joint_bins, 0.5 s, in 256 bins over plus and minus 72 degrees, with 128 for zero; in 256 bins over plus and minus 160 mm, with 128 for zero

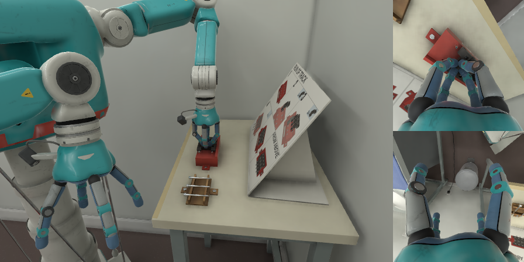R joints 75 7 -67 88 60 -105 0, 399 43 149, 19 -12 -97, 2 99 -12, 126, tips 0 -73 123, 72 0 123, 0 72 123, -72 0 123. L joints 3 103 -45 134 68 -52 87, 211 451 54, -2 0 -100, -77 -64 1, 4, tips 0 9 123, 10 0 124, 0 -9 123, -10 0 123. Torso joints 470. Base. Camera 724 -9 426, -70 57 -43, 65 76 -5

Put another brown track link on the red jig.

128 128 128 128 128 128 128 255 128 128 128 128 128 128 128 128 128 128 128 128 128 136 129 131 134 132 126 29 128 133 128 135 128 128 128 122 128 122 128 128 128 128 128 128
